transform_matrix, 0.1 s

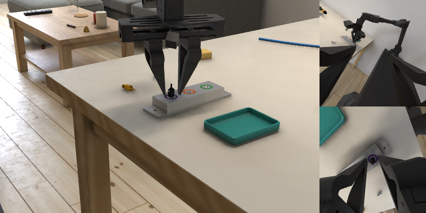R 461 -154 37, 0 0 -100, -96 29 0, 22. L 241 154 225, 33 -93 -12, -89 -35 29, 66. Camera 132 -674 275, 47 79 -40, 86 -51 0
right matrix: -0.292 -0.956 0.000 0.461 -0.956 0.292 -0.003 -0.154 0.003 0.000 -1.000 0.037; gripper: 0.022
left matrix: 0.311 -0.890 0.333 0.241 -0.013 -0.355 -0.935 0.154 0.950 0.286 -0.122 0.225; gripper: 0.066

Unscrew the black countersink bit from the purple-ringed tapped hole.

right matrix: -0.674 -0.739 -0.001 0.461 -0.739 0.674 -0.003 -0.154 0.003 -0.001 -1.000 0.037
left matrix: 0.311 -0.890 0.333 0.241 -0.013 -0.355 -0.935 0.154 0.950 0.287 -0.122 0.226
